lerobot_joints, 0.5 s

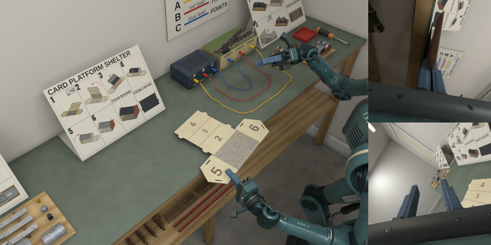R joints 29 34 -10 124 -108 44 33, 503 -118 1141, 64 77 6, 58 -43 -69, 41. L joints -13 3 13 112 -92 40 12, 474 208 869, 88 -48 4, -4 1 100, 1. Torso joints 359. Base. Camera 245 936 1894, 34 -61 -71, -88 -47 -2
{"right_j1.pos": 29.3, "right_j2.pos": 34.3, "right_j3.pos": -10.5, "right_j4.pos": 123.7, "right_j5.pos": -108.4, "right_j6.pos": 44.0, "right_j7.pos": 33.3, "right_grip.pos": 37, "left_j1.pos": -13.3, "left_j2.pos": 3.2, "left_j3.pos": 12.7, "left_j4.pos": 112.2, "left_j5.pos": -92.2, "left_j6.pos": 39.8, "left_j7.pos": 12.2, "left_grip.pos": 1, "t1.pos": 358.6, "forward.pos": 0.0, "left.pos": 0.0, "turn_left.pos": 0.0}

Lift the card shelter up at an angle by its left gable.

{"right_j1.pos": 32.6, "right_j2.pos": 31.3, "right_j3.pos": -13.8, "right_j4.pos": 121.0, "right_j5.pos": -111.8, "right_j6.pos": 44.2, "right_j7.pos": 34.2, "right_grip.pos": 37, "left_j1.pos": -3.2, "left_j2.pos": 0.3, "left_j3.pos": 18.0, "left_j4.pos": 97.3, "left_j5.pos": -63.9, "left_j6.pos": 58.2, "left_j7.pos": -11.5, "left_grip.pos": 2, "t1.pos": 358.6, "forward.pos": 0.0, "left.pos": 0.1, "turn_left.pos": 0.0}
